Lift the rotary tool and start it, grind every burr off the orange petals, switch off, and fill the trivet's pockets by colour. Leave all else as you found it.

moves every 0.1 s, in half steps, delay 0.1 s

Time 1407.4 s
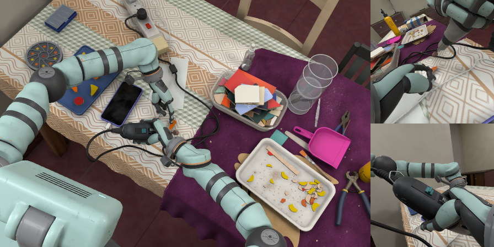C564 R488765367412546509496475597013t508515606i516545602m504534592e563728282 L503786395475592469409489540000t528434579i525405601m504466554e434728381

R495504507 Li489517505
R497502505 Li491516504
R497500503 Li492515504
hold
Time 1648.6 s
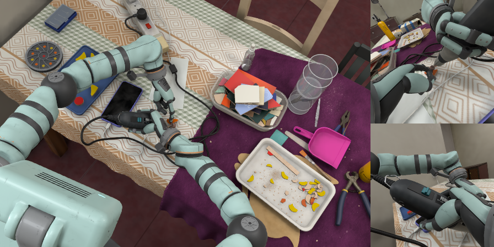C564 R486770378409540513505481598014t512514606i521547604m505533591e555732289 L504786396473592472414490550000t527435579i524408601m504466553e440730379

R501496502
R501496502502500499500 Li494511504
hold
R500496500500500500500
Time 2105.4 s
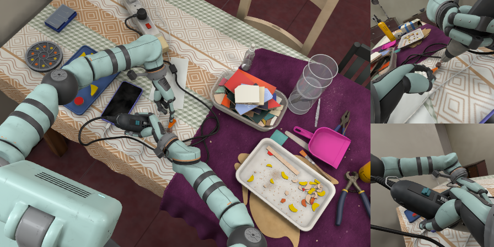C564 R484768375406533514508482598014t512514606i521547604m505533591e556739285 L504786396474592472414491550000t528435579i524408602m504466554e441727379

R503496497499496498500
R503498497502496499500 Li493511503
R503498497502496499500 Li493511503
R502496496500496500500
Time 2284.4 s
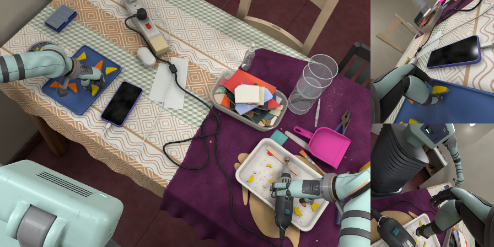C564 R587747316491599509403489522061t512503605i518576605m503576605e581693248 L453786415501600500407500463010t513477605i512445606m506464562e371720371

L494500500m500500497
Lm500500497
hold
Lm500500498
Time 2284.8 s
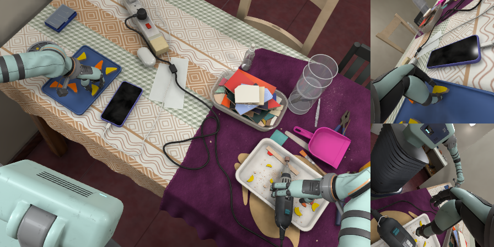C564 R587747316491599509403489522061t512503605i518576605m503576605e581693248 L453786415500600500407500463009t513476605i512445606m506464557e371720371

hold
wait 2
L496490498
L496478498
L499464498t500495499i501506499
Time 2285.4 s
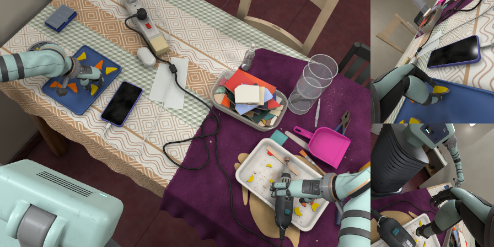C564 R587747317491599509403489521061t512503605i518576605m503576605e581693248 L452784415500600500407500463009t513477605i513446606m506464557e371719371

L500458497
L500470497i501506498
hold
hold
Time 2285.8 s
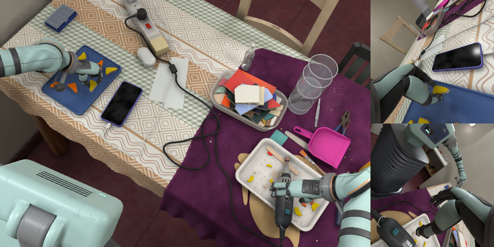C564 R587747316491599509403489521061t512503605i518576605m503576605e581693247 L453779415500600500407500463009t512477605i513446606m506464557e370716370

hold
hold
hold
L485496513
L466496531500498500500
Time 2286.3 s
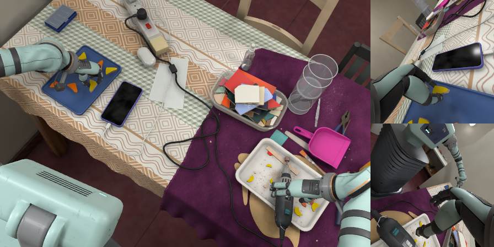C564 R587747317491599509403489522061t512503605i518576605m503576605e581693247 L451779416500600500407500463009t512477605i513446606m506464557e370715370

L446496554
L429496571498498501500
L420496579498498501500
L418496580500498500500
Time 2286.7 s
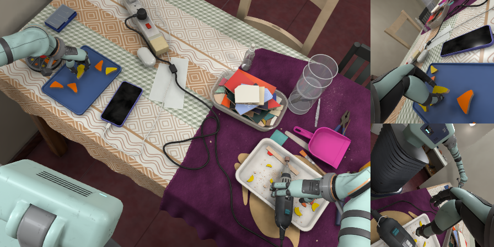C564 R587747317491599509403489522061t512503605i518576605m503576605e581693247 L437779431500600498408499461007t512476605i513448605m506464557e370717370

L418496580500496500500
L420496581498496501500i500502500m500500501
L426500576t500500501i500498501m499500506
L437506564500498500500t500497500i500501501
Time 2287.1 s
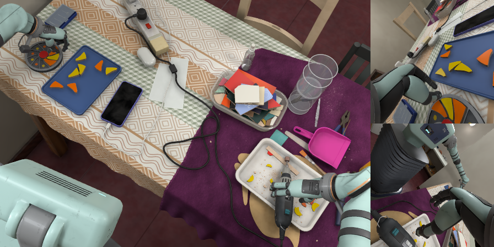C564 R587747317491599509403489522061t512503605i518576605m503576605e581693247 L422779447501600497408499460001t513472604i513452604m506464557e374723372

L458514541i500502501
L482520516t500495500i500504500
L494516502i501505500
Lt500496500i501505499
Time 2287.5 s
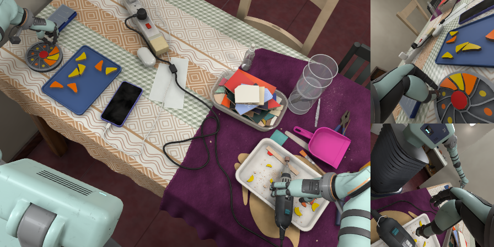C564 R587747317491599509403489522061t512503605i518576605m503576605e581693247 L414783455501600497409500459000t513468604i514454606m505464562e387728378

Lt500496500
Lt500498499i500503499
L502492496500502500500t500499499
L502482493500504500500t500504499i499497500
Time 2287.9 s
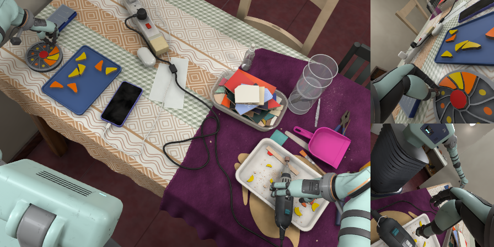C564 R587747317491599509403489522061t512503605i518576605m503576605e581693247 L414783455501600497409499459000t513466604i514456605m505464562e387728378

L507472486500510500500t500509500i499490500
L515470477502524499500t500511500i499487500
L521476469502536499500
L529486463502546499500
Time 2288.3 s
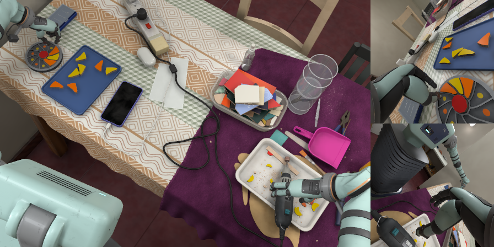C564 R587747317491599509403489522061t512503605i518576605m503576605e581693247 L416779452501600497404500472007t513475604i513447605m505463563e385726377

L533494459500552500500
L535496457500556500500
L533496456502556499500
L532496454502554499500
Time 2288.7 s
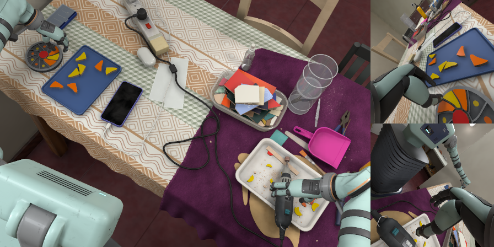C564 R587747317491599509403489522061t512503605i518576605m503576605e581693247 L423778444500600498401500511012t513478604i513444605m505463563e389727379

L532496454500554500500
L533496456500554500500
L532498457500552500500
L530498459500552500500
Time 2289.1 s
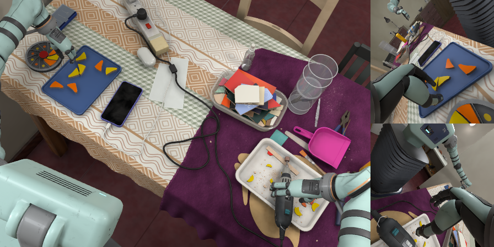C564 R587747317491599509403489522061t512503605i518576605m503576605e581693247 L431778434500600500416500555012t513478604i513444605m505463563e393729380

L527496464502544499500
L519496473502530499500
L510496484500518500500
L504496492
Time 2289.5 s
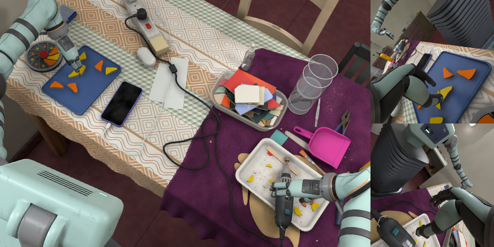C564 R587747317491599509403489522061t512503605i518576605m503576605e581693247 L436778428500600501432500574012t513478604i513444605m505463563e396730380

hold
hold
L497510497
L497522497499498498500
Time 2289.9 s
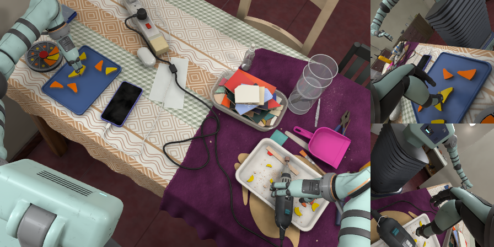C564 R587747317491599509403489522061t512503605i518576605m503576605e581693247 L436778428500600500433500574012t513478604i513444605m505463563e396730380

L497528497
L497526497
L497520497
L499510496
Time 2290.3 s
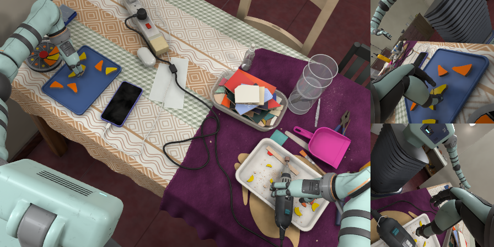C564 R587747317491599509403489522061t512503605i518576605m503576605e581693247 L436786428501600499432501574012t513478604i513444605m505463563e398733380

L500502497
L500498497
hold
hold
Lt500498500i500502500
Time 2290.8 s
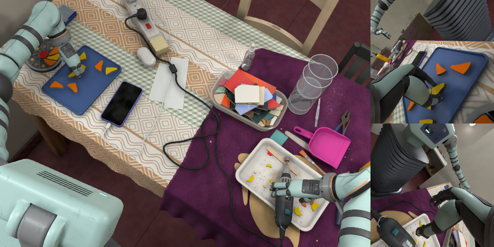C564 R587747317491599509403489522061t512503605i518576605m503576605e581693247 L436786428501600500432501573012t513478604i513444605m505463563e398734380

Lt500496500i500505500
L497496497
Lt500496500i500505500
Lt500499500i500503499
Lt500497499i500505498m501500498
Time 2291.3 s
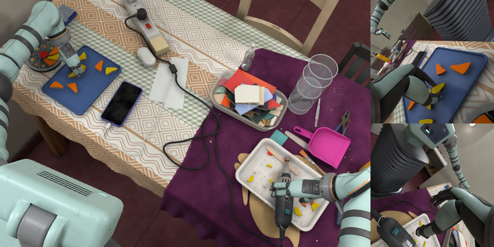C564 R587747317491599509403489522061t512503605i518576605m503576605e581693247 L435786428501600500432501573008t513476604i513446606m505464562e398733380

Lm501500497
Lt501495499i501505499
Lm500500497
hold
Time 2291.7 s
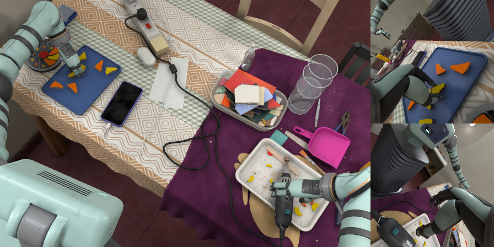C564 R587747317491599509403489522061t512503605i518576605m503576605e581693247 L435786428501600500432501573008t513476604i513448605m506463560e398733380

Lt500495499m500500498
hold
hold
hold
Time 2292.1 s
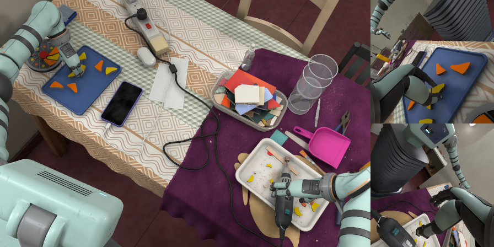C564 R587747317491599509403489522061t512503605i518576605m503576605e581693247 L435786428501600500432501574007t513476604i513448605m506463558e398733380

L500492497
L500486497
L499482496
L499482496
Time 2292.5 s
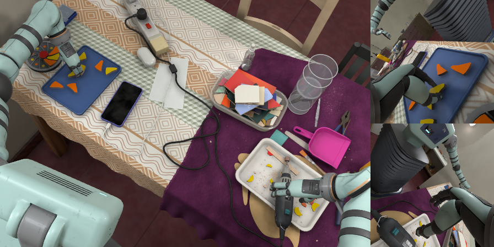C564 R587747317491599509403489522061t512503605i518576605m503576605e581693247 L435785428500600500432500574007t513476604i513448605m506463558e397733380

L500488497
hold
hold
L499496496
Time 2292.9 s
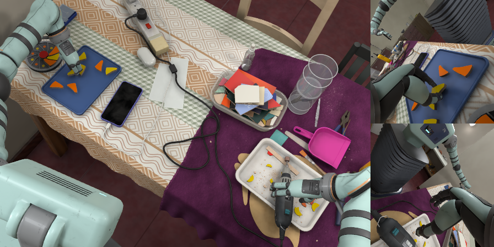C564 R587747317491599509403489522061t512503605i518576605m503576605e581693247 L435783428501600500432501573007t513476604i513448605m506463558e397732380

hold
hold
L497496497500488500500
L496496495500476500500e476496494
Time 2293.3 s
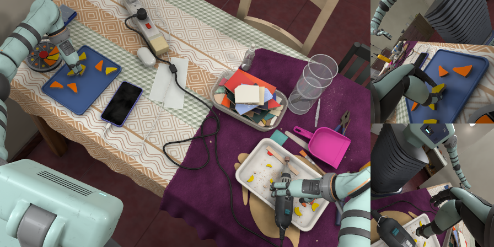C564 R587747317491599509403489522061t512503605i518576605m503576605e581693247 L435783428501600500431501573007t513476604i513448605m506463558e397732380

L492496494500464500500
L489496493500454500500t501495499
L489498493500450500500m500500499
L490498495502450499500
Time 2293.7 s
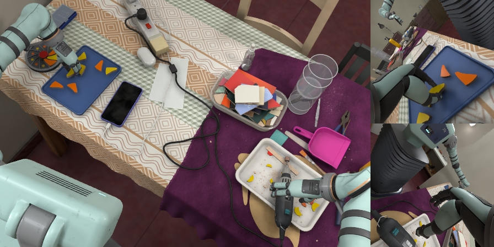C564 R587747317491599509403489522061t512503605i518576605m503576605e581693247 L434783428500600500413500549007t513475604i513448605m506463557e387732377

L490498495502450499500
L490498495500454500500
L493502495499468498500
L497508497500482497500
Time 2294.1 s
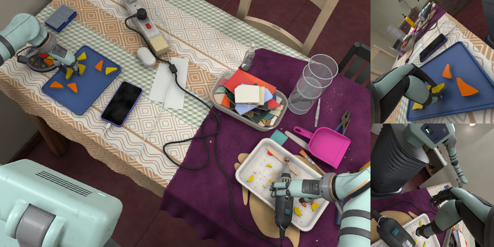C564 R587747317491599509403489522061t512503605i518576605m503576605e581693248 L432784427500600500401500515007t513475604i513448605m506463557e374730370

L499510498502492499500
L500506497
L499502496
hold
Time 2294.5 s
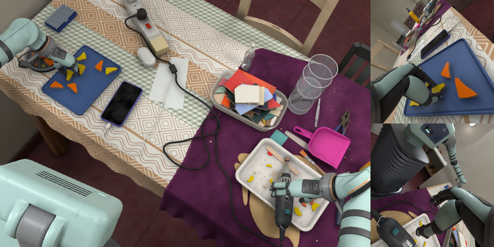C564 R587747317491599509403489522061t512503605i518576605m503576605e581693248 L432786427501600500401500511007t513475604i513448605m506463557e373731369

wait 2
Lt500497499i500502499
Lt499500500i500501500
Lt500501500i500499500
Lt500502500i500498500
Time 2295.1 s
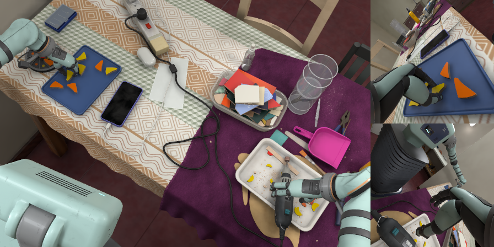C564 R587747317491599509403489522061t512503605i518576605m503576605e581693248 L432786427501600500401501511009t512476604i513447606m506463557e373731369

Lt500502500i500498500
Lt500503500i500497500
Li500496500m500500502
Lm500499503
Lm500500504
